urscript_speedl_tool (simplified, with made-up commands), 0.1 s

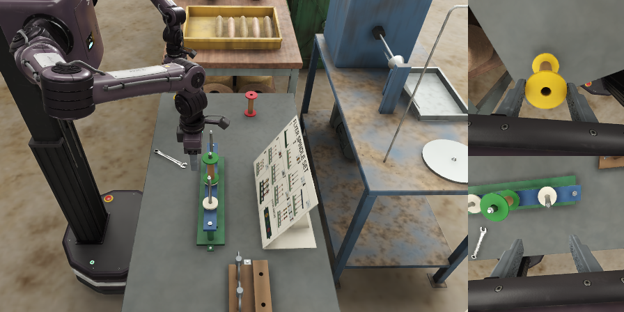R -99 812 780, 0 100 0, 2 0 -100, 62. L -234 978 1425, 0 100 -1, -46 -1 -89, 54. Base. Camera 1124, 1 72 70, 100 -2 0

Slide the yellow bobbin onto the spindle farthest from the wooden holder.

right: speedl(in_tool([0.005, 0.006, 0.004, 0.00, 0.00, 0.00]), a=5)
right: rq_move(111)
left: speedl(in_tool([0.006, 0.003, 0.000, 0.00, 0.00, 0.00]), a=5)
left: rq_move(139)
set_base([0.125, -0.241, 0.00])
